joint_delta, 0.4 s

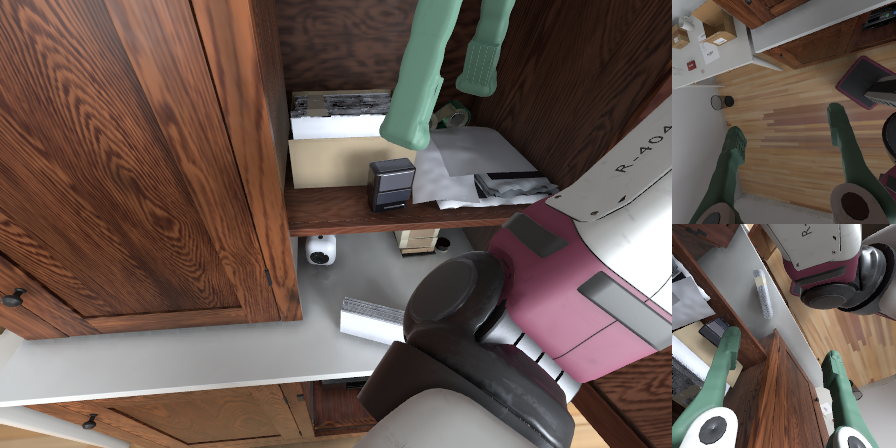R joints 36 147 101 -27 115 -162, 177 -270 604, 0 0 -100, 0 100 0, 100. L joints 49 130 112 -47 97 -12, 250 287 572, 44 1 -90, -62 -73 -30, 100. Torso joints 945. Camera 103 -62 682, 46 -54 -70, -76 -65 0

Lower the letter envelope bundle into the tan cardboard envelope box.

R485493516508489520497 L498501500500498499500
